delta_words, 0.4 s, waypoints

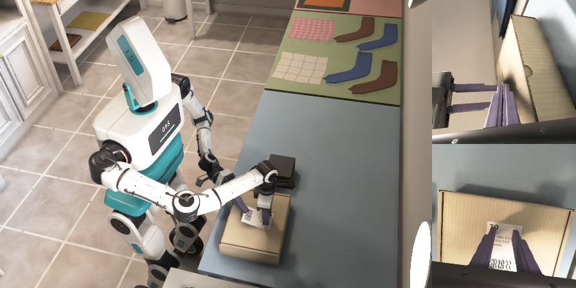R 100 1364 1002, 2 100 0, -27 0 -96, 34. L 18 1365 1040, 56 24 -80, -29 95 9, 0. Base. Camera 1452, -5 69 72, 100 7 0

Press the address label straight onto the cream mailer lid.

R down 9 tipaway 0 L right 0 close 1 B500500500
